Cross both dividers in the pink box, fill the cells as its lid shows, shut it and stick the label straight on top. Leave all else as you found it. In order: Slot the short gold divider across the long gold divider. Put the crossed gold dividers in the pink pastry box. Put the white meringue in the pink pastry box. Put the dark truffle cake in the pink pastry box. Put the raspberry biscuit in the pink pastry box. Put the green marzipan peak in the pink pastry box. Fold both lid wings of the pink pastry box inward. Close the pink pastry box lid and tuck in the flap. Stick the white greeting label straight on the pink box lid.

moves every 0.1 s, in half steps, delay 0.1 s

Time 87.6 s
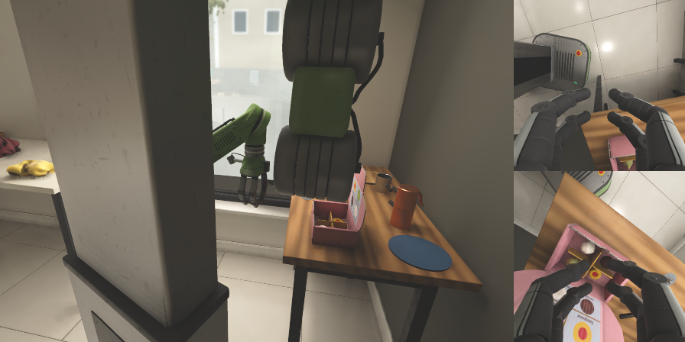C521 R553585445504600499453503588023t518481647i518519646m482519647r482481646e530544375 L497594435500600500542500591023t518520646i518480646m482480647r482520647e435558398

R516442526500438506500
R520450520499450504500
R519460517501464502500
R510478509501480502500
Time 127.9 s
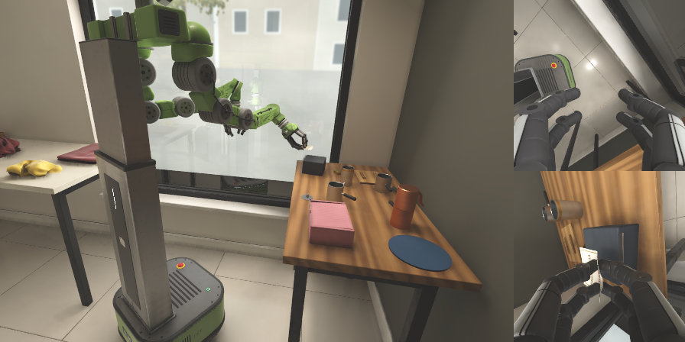C521 R564592595570568477439573530000t519494646i518505646m482506647r482495646e480548543 L469581619501600500580499560050t518533647i518466647m482467647r482533647e407541577

R502502493
R500492466501500502500
R500482436
R501474404501498504500
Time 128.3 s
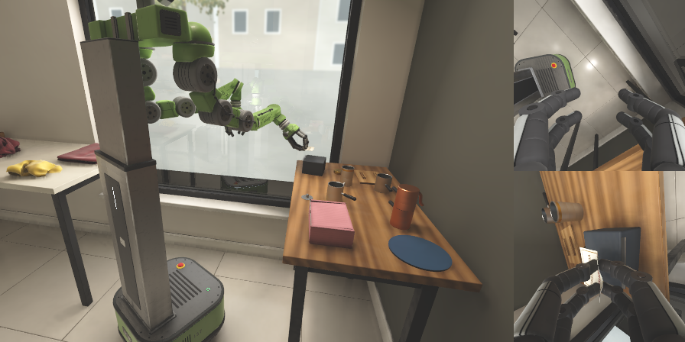C521 R565592591569569477438573530000t519494646i518505646m482506647r482495646e480549542 L470581619500600500580500560050t518533647i518466647m482467647r482533647e408541577

R501470385501496504500 L497498497
R502470372502496506500
R504472371500498506500
R502474372500498506500
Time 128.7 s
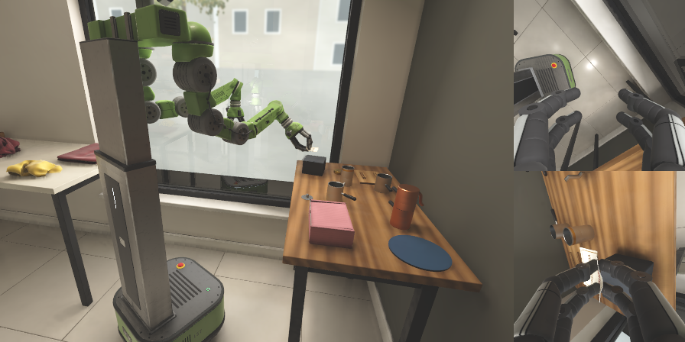C521 R565587567567571481435570530000t519494646i518505646m482506647r482495646e475560525 L469581619500600500580500560050t518533647i518466647m482467647r482533647e408541577

R502476370500496506500
R501480368498494507500
R502482370498494507500
R499486368499494509500
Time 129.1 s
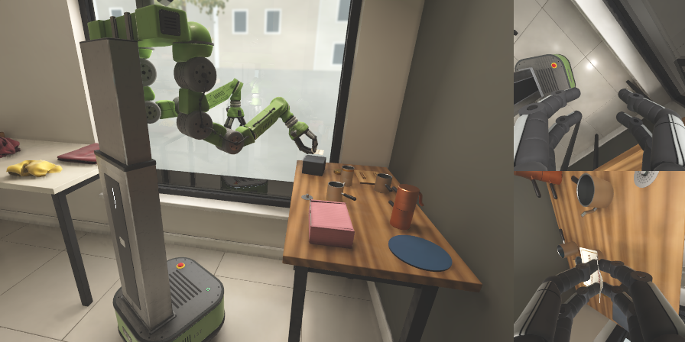C521 R566582541565575484430566527000t519494646i518505646m482506647r482495646e470565509 L469581619500600500580500560050t518533647i518466647m482467647r482533647e408541577

R499488368501494508500
R501492368500494506500m500479488r500516492
R501494368498494507500
R500496370498494505500
